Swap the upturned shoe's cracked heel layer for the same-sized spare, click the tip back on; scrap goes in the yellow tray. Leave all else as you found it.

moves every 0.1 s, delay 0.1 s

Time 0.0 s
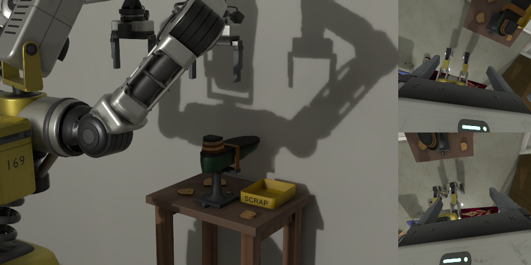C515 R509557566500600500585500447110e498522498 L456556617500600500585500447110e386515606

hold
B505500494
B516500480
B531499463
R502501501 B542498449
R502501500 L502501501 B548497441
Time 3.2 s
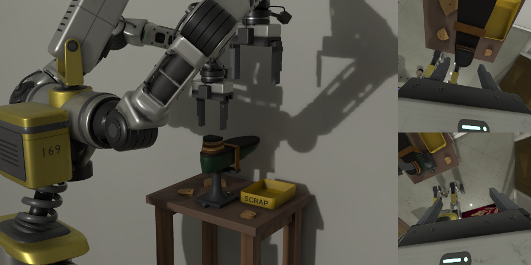C515 R532557559500600500568500427110e504522496 L510598618500600500577500437065e441531635

hold
L500504501
L500509501
L499514501
L499517500
L499515500e502507508
L500511501e501507509
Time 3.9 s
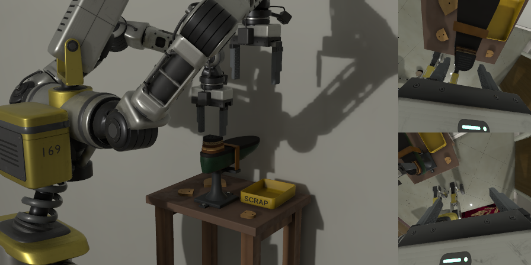C515 R532557559500600500568500427110e504522496 L509604618500600500577500437065e442534637

L500506501e500504505
hold
hold
hold
L500500500500501500460
L500500500500501500460
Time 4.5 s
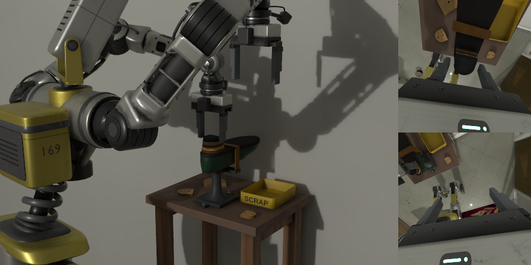C515 R532557559500600500568500427110e504522496 L509607618500600500577500437065e442535638

L500500500500500500460
L500500500500500500490
L500500500500500500490
L500500500500500500490
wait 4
R500500500500500500460 L500498500
R500500500500500500460 L500496500
R500500500500500500462 L500494500
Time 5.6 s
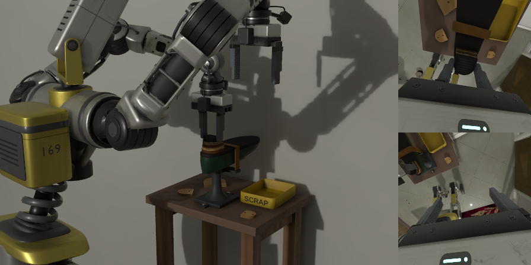C515 R532557559500600500568500427089e504522496 L509606618500600500577500436046e442535638

L500492500
L500488500
L500483500
L500474500
L496479501
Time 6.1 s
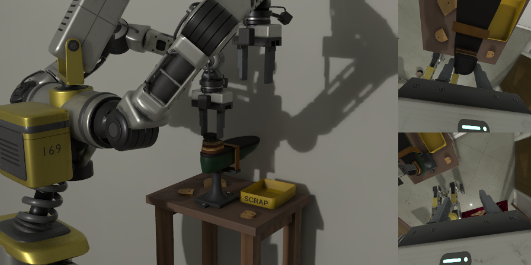C515 R532556559500600500568500427066e504522496 L509600618501600500577500436046e441533638

L487485508
L475490516
L464494522e466484521
L459497526e461484523
L456498528e458488524
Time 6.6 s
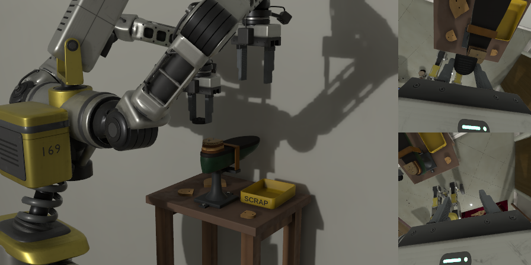C515 R532557559500600500568500427066e504522496 L497595626501600500577500436046e426525647

L456498528e457492524
L456498529e456495522
L456497529e455497519
L456497528e454500517
L456498528e453509520
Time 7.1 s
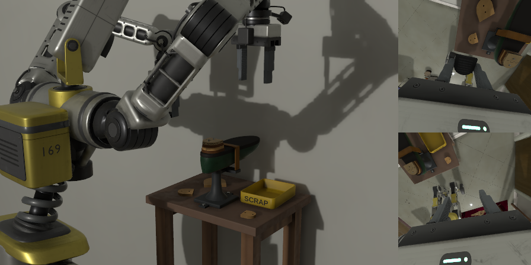C515 R532557559500600500568500427066e504522496 L470593644501600500577499436046e401523659

L456498528e452516521
L457497528e453522521
L460497526e456524517
L464498523
L474498517e473517507
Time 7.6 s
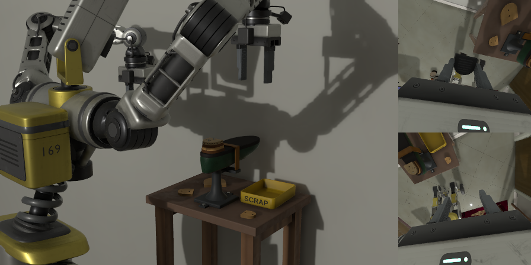C515 R532557560500600500568500427066e504522496 L448592659501600500577499436046e376534669

L485499511e485515507
L494500505e494509505
hold
hold
L500500500
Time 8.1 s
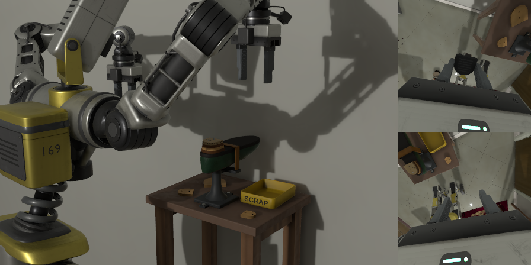C515 R532557559500600500568500427066e504522496 L444592662500600500577500436046e372538671

hold
R500500499
R501499497501501500500
R503499494502502499500
R505499491502503499500
R506498489502504499500
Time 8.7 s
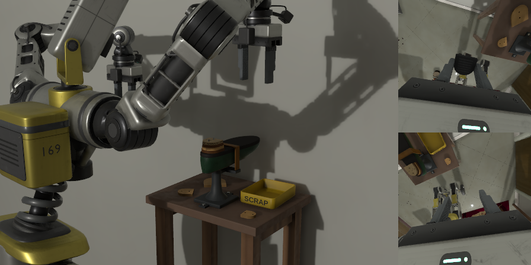C515 R534556557501600502566501425066e504524494 L444592662500600500577500436046e372539671

R506498487503504498500e495506486
R507499484504505498500e494508483
R508499481505506498500e496511481
R509501480506506498500e497514479
R508502480507506498500e497517479
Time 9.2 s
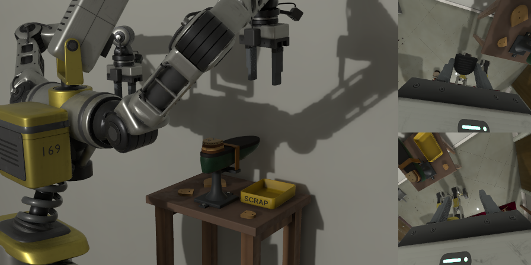C515 R538556546506599512557506418066e501529484 L444591662500600500577500436046e372538671

R508504480507506499500e497520479
R509506480507506499500e499522480
R509507482507506499500e500524481
R508509485508505499500e502527483
R508511488508504499500e504529485
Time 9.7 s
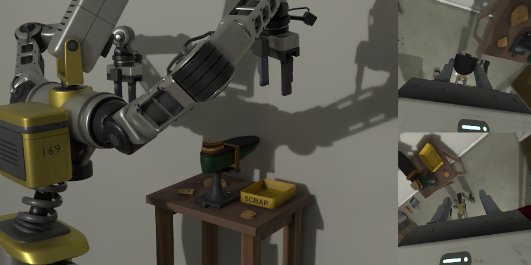C515 R542559537510596525549517415066e501543473 L444592662500600500577500436046e372539671

R508512492508503500500e506530488
R507513497508502500500
R507513502508501499500
R506511507508499498500e513532499
R505510512507498498500e516530504
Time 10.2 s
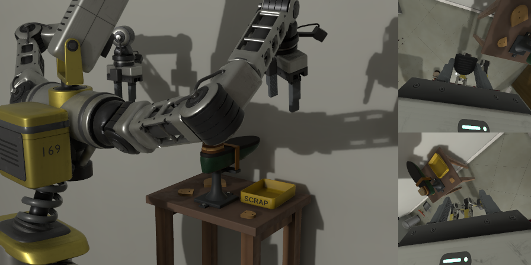C515 R546566537512591540548530417066e506560469 L444591662500600500577500436046e372539671

R504508518507497498500e518528508
R502506524506496497500e520525513
R500505529506495498500e522520518
R497506535505493499500e524519523
R493507543503492501500e527514530 Le500499500
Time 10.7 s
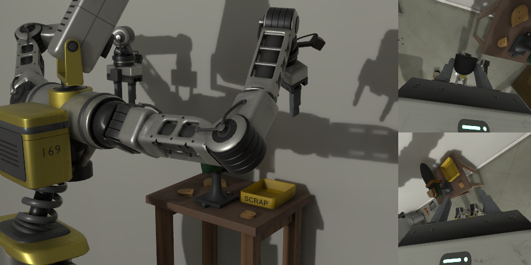C515 R547570553511585552557537427066e518574477 L444591662500600500577500436046e372538671

R488509550500490503500e527507535 Le499500500
R482512556498489505500e528502542 Le500501500
R478515553495489506500e524497541 Le499500500
R476517546493490506500e518495539
R475517542491491505500e515490539
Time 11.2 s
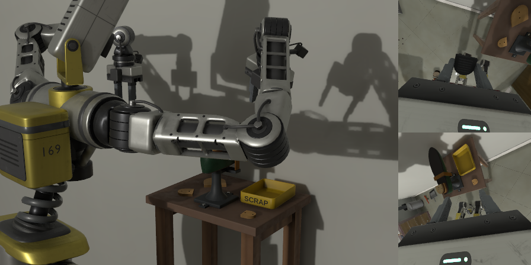C515 R538577578494589546566538435066e532574498 L444591662500600500577500436046e372538671

R474518537490492503500e512489538
R474517532490493501500e508486536
R475516527489495500500e506486535
R478514523489496498500e503483532
R480514519490496497500e501483528
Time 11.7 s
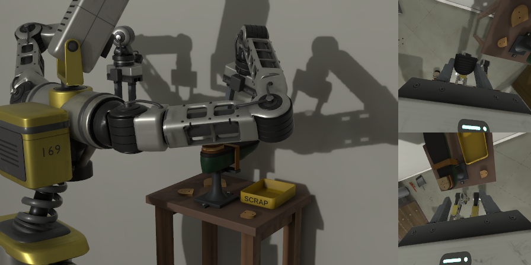C515 R523587597488597523574524437066e536566518 L444592662500600500577500436046e372538671

R483513515490497497500e499484526
R486512512491498496500e497482524
R488511509492498495500e496484521
R490508507493499496500e496487518
R493507505493499496500e496488515
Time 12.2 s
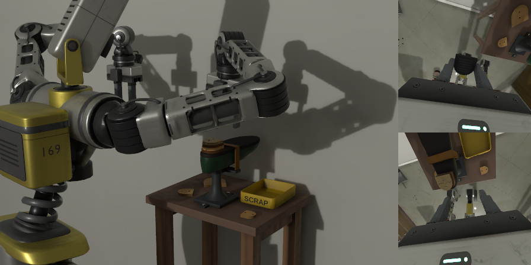C515 R516593603495600506577508437066e535557531 L444592662500600500577500436046e372539671

R495506503494499496500e496489512
R496505502496500497500e497493509
R498504502498500498500e498495506
R499502501499500498500
R499501500499500499500
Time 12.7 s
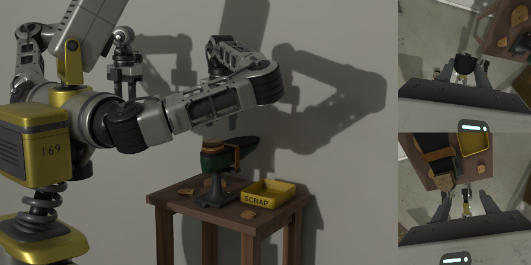C515 R515595604500600501577500437066e534553535 L444591662500600500577500436046e372538671

hold
R500500500
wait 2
R499501502
R498502506
R495505512
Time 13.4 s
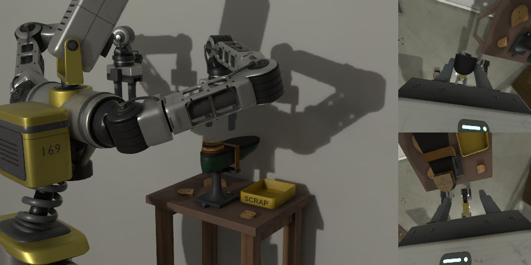C515 R514596605500600500577500437066e534553537 L444592662500600500577500436046e372538671

R492509518
R491510522
R490510524
R492509519
R495506512
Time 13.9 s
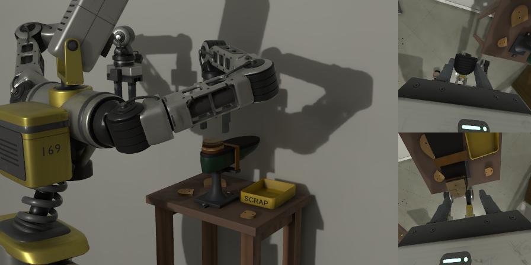C515 R510600615500600499577500437066e531555548 L444592662500600500577500436046e372538671

R497502507
hold
hold
hold
hold
R500504500
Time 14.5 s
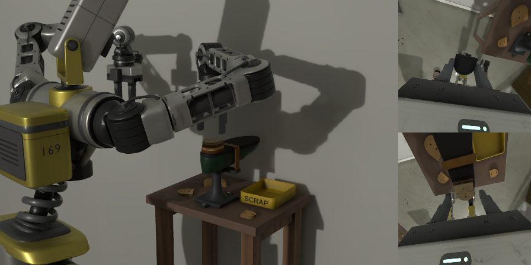C515 R509601618500600500577500437066e531555550 L444592662500600500577500436046e372538671

R500508500
R501512500
R501514500500501500500
R500513500
R500510500
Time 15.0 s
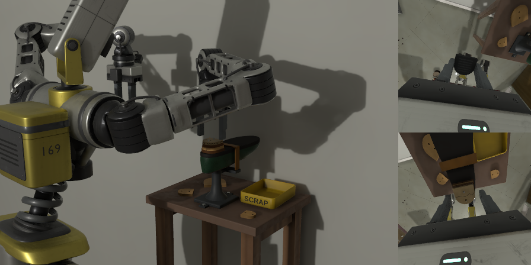C515 R509607618500600500577500436066e532558550 L444592662500600500577500436046e372538671

R500505500
hold
R500500500
hold
R500500500501500500478
hold
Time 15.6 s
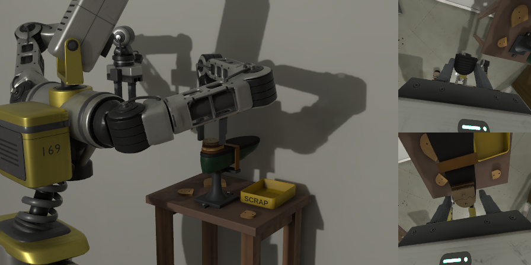C515 R509609618500600500577500436064e532558550 L444592662500600500577500436046e372538671

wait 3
R500500500500500500496
hold
hold
R500495500
R500490500
R500486500e497490500
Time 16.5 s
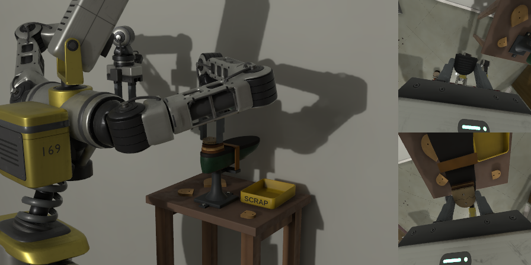C515 R509607618500600501577501436047e532558549 L444592662500600500577500436046e372538671

R502483500
R512482501
R524483501500499500500
R538489501
R548496503500499500500
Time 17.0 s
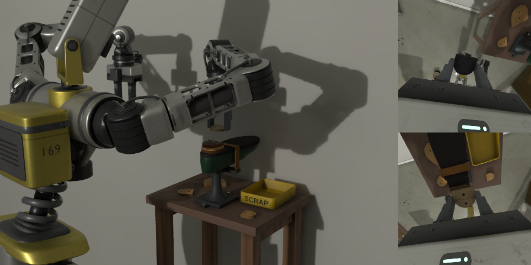C515 R522598618500600501577501437047e532554548 L444591662500600500577500436046e372538671

R551502503
R550508503500499500500
R545520502500498499500
R538532502
R526542502500499499500
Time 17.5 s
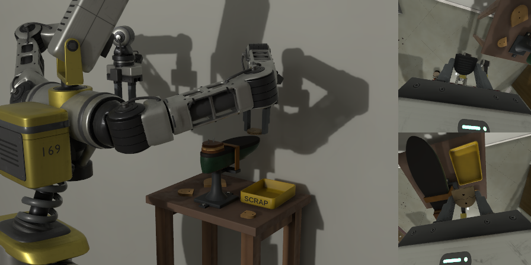C515 R546608619500600500579501439047e533561549 L444592662500600500577500436046e372538671

R514548501500499500500
R506551500500499500500
R502550500e502518498
R499547501500499500500e501518501
R499541501500499500500e500519501
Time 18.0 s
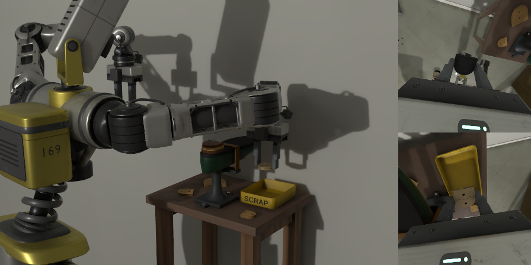C515 R549633619499600500580500440047e534572549 L444591662500600500577500436046e372538671

R500530500501499500500e501514501
R500518500
R500506500
hold
R500500500
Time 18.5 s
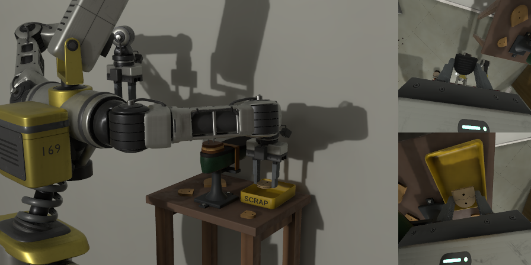C515 R549642619500600501581501441047e534577549 L444592662500600500577500436046e372538671

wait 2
R499504500
R499509500
R500515500
R501519500
R500519500
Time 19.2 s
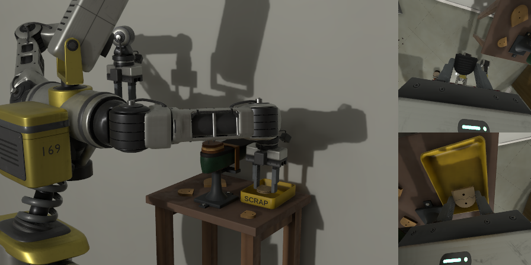C515 R549650619499600500581501441047e534580550 L444592662500600500577500436046e372538671

R500515500
R500510500
R500506500
hold
hold
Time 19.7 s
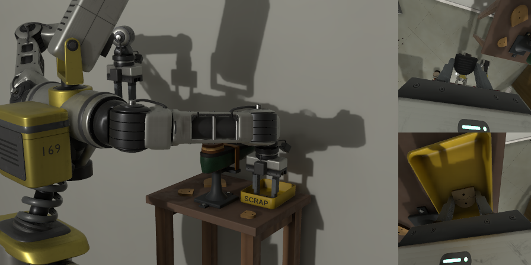C515 R549653619500600501581501441047e534582551 L444592662500600500577500436046e372538671

R499501500500500500510
hold
R500500500
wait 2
R500494500
R500488500
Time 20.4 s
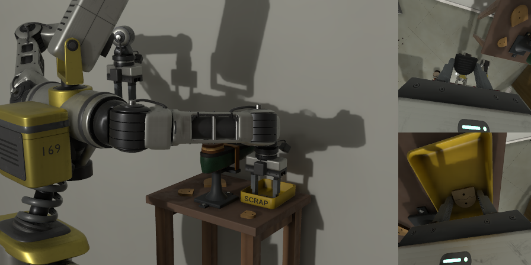C515 R549653619500600501581501441057e534582550 L444592662500600500577500436046e372538671

R500479500500503500500
R500470500500506500500
R501460500500508500500
R501452500499509500500
R500448500499510500500
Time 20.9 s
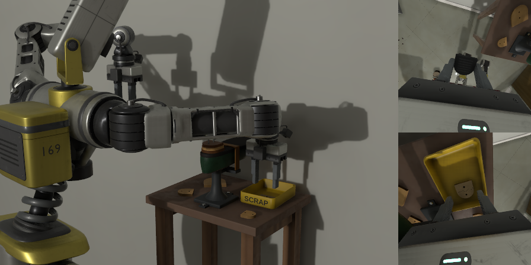C515 R549637619500600501574501433057e535573549 L444592662500600500577500436046e372538671

R498447500500510500500
R492448502500511500500
R485451504500513500500
R473460508500513500500e493476507
R463470511500513500500
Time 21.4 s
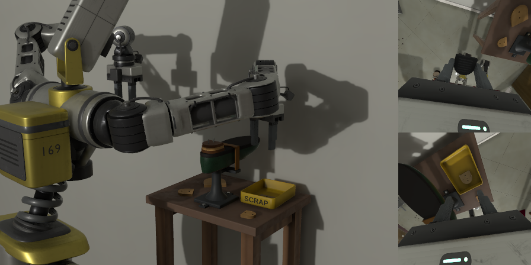C515 R544609621500600501558501418057e532560550 L444592662500600500577500436046e372538671

R455481514499513501500
R451491515500512501500
R449498515500511500500
R449500515500511500500
R449502516500511500500
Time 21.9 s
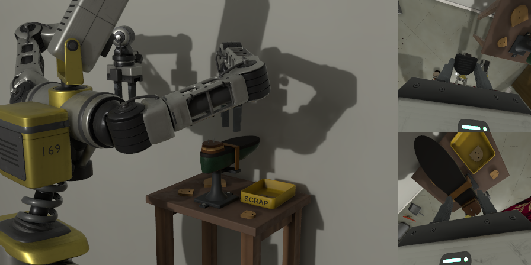C515 R518602629500600500538500407057e527555559 L444591662500600500577500436046e372538671

R451506516500511501500
R455517514500512501500
R460528512500514500500e487505521
R471539509500514500500e492511515
R482547505500513501500e497520512
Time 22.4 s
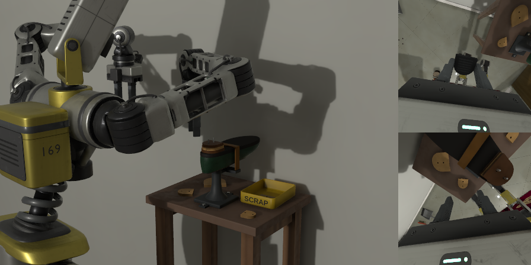C515 R494611637501600500515500401057e520557571 L444592662500600500577500436046e372538671

R492551503500512501500e500523508
R497552501501510500500
R499549500501509500500
R500543500500508500500
R501531500500506500500
